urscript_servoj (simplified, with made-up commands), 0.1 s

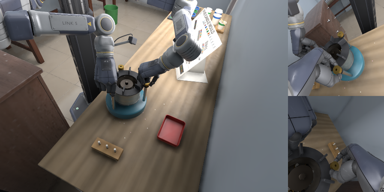R joints 18 95 -101 107 58 -93 114, 460 -61 168, 0 0 -100, 92 -40 0, 10, tips 16 29 124, 16 64 125, 7 43 66, -10 41 58, -21 40 53. L joints 24 84 -87 61 120 -94 -96, 490 86 169, 0 1 -100, 69 73 1, 10, tips 14 -29 124, 15 -65 125, 7 -44 67, -10 -40 60, -21 -40 54. Torso joints 587. Base. Camera 847 -221 649, -48 41 -77, 55 83 10
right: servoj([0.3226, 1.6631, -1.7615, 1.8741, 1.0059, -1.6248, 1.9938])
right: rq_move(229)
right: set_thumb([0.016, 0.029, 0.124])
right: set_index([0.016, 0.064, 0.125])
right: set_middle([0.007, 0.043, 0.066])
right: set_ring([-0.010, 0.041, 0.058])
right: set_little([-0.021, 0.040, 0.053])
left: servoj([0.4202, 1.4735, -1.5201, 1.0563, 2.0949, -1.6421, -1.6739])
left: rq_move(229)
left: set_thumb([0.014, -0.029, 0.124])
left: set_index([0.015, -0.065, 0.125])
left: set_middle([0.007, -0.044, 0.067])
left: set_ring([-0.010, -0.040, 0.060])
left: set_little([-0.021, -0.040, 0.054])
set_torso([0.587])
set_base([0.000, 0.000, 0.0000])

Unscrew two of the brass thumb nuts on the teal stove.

right: servoj([0.4874, 1.6822, -1.7700, 1.9745, 0.9298, -1.3450, 1.6413])
right: rq_move(255)
right: set_thumb([0.017, 0.049, 0.118])
right: set_index([0.018, 0.046, 0.118])
right: set_middle([0.007, 0.044, 0.064])
right: set_ring([-0.010, 0.041, 0.057])
right: set_little([-0.021, 0.041, 0.051])
left: servoj([0.5784, 1.4636, -1.5299, 1.2600, 2.0732, -1.3840, -1.3188])
left: rq_move(255)
left: set_thumb([0.016, -0.048, 0.118])
left: set_index([0.018, -0.046, 0.118])
left: set_middle([0.007, -0.044, 0.065])
left: set_ring([-0.010, -0.041, 0.057])
left: set_little([-0.021, -0.041, 0.052])
